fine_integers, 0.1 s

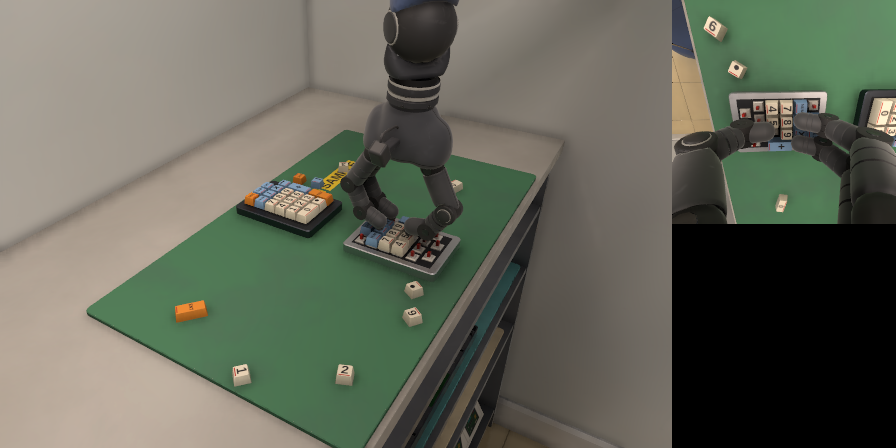R 693 -118 45, 4 2 -100, 91 42 5, 20, tips 0 -22 159, 15 21 160, -15 20 160. Base. Camera 194 257 458, 73 -41 -55, -49 -87 -1
69298,-11786,4494,16791,26240,643,2031,0,-2230,15861,1517,2085,16020,-1517,2015,16022,0,0,0

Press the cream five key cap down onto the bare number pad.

69608,-11494,3755,16716,26131,900,2059,0,-2246,15864,1517,2115,16028,-1517,2040,16032,2,-3,1
